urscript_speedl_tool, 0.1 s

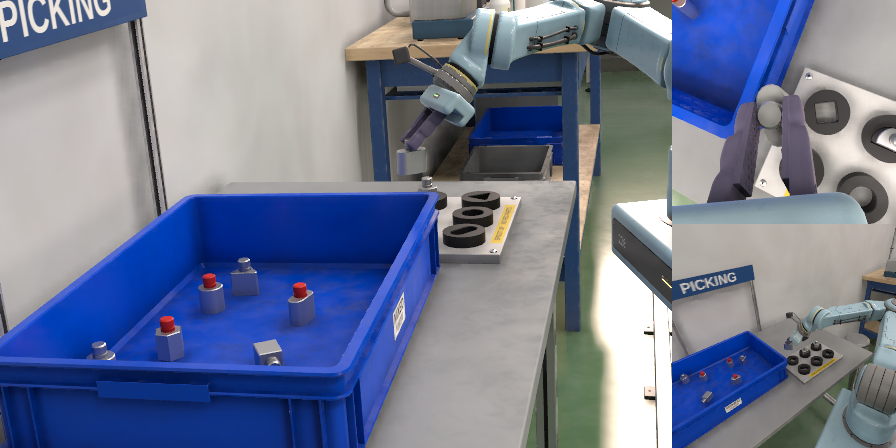R 83 352 1508, -70 68 -21, -28 0 96, 17. Base. Camera 542, -2 30 95, 100 8 0

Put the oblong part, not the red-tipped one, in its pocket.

speedl(in_tool([-0.225, -0.006, -0.027, 0.26, 0.00, -0.27]), a=5)
rq_move(255)
set_base([0.000, 0.000, 0.00])
